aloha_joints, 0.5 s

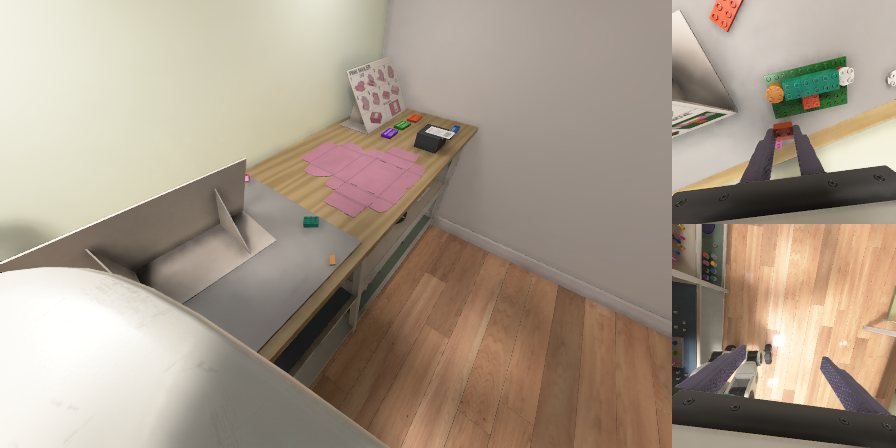R joints 115 79 -87 120 -71 111 -126, 330 -362 306, 0 0 -100, -16 -99 0, 128. L joints 61 128 -106 77 120 -47 0, 18 780 94, 8 17 -98, -89 45 0, 31. Torso joints 393. Base. Head 30 46. Camera 140 40 563, 60 35 -72, 50 -87 0
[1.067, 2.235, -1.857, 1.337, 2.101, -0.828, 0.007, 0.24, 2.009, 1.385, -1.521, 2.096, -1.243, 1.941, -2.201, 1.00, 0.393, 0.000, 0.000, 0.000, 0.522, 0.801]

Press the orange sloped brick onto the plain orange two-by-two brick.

[1.149, 2.328, -1.964, 1.303, 2.124, -0.832, -0.068, 0.16, 2.009, 1.384, -1.521, 2.096, -1.243, 1.941, -2.201, 1.00, 0.393, 0.000, 0.000, 0.000, 0.520, 0.801]
